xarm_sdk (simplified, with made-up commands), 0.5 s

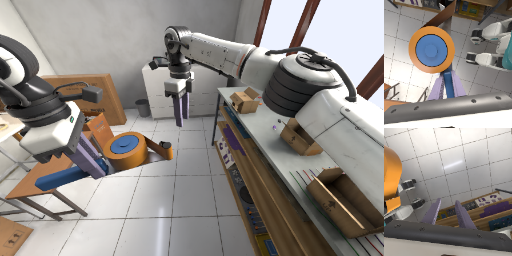R 578 -23 197, 0 0 -100, 88 -47 0, 46. L 385 211 188, 2 -6 -100, -94 -33 0, 22. Base. Head -7 38. Camera 156 -10 480, 78 -9 -61, -12 -99 0
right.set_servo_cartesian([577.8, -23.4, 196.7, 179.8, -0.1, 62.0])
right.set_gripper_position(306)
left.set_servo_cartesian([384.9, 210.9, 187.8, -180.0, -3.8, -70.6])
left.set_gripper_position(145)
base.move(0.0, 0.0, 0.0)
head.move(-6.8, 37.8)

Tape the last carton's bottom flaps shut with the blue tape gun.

right.set_servo_cartesian([577.5, -23.4, 196.8, 179.8, -0.1, 62.0])
left.set_servo_cartesian([384.9, 210.7, 189.3, -179.8, -4.3, -70.6])
left.set_gripper_position(0)
base.move(19.9, 0.0, 0.0)
